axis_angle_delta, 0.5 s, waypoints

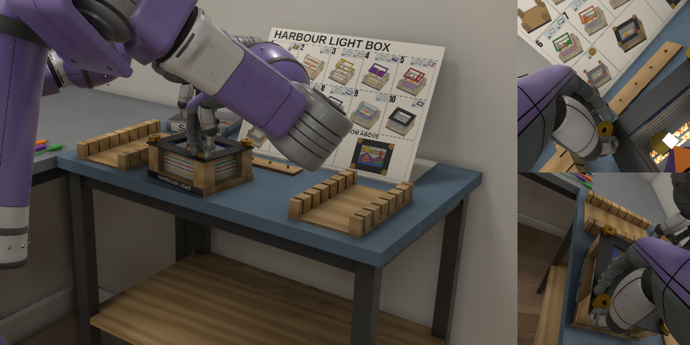R 447 8 90, -1 -1 -100, 35 94 -1, 17, tips 15 32 124, 23 63 125, 6 65 125, -10 41 63. L 582 139 91, 0 1 -100, -96 29 0, 18, tips 16 -31 124, 23 -63 125, 6 -64 125, -10 -40 64. Base. Camera -526 -816 503, 77 55 -34, 59 -81 2

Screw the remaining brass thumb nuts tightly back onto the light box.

right position: 0.1 0.0 0.0; rotation: 0.00 -0.01 -1.00 63.2; gripper: 0.2; thumb: 0.1 0.6 -0.1; index: 0.0 -0.2 -0.1; middle: 0.0 -0.5 -0.1; ring: 0.0 0.0 -0.3
left position: 0.1 0.1 0.0; rotation: 0.00 0.00 -1.00 63.4; gripper: 0.2; thumb: -0.1 -0.6 -0.1; index: 0.0 0.4 -0.1; middle: 0.0 0.4 -0.1; ring: 0.0 0.0 -0.4
base: 0.0 0.0 0.0
